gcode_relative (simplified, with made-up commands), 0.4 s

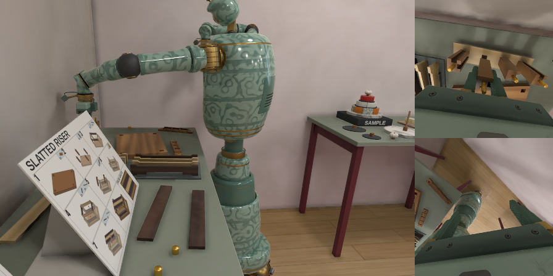R 362 -343 372, 0 -1 -100, -1 -100 1, 110. L 534 458 117, 1 1 -100, 48 -88 0, 27. Base. Camera -501 1325 485, 42 -85 -31, -89 -45 4

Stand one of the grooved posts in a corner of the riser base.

T2 G91 G1 X-18.3 Y-31.1 Z15.0 A-0.1 B0.2 C-14.4 S0.0
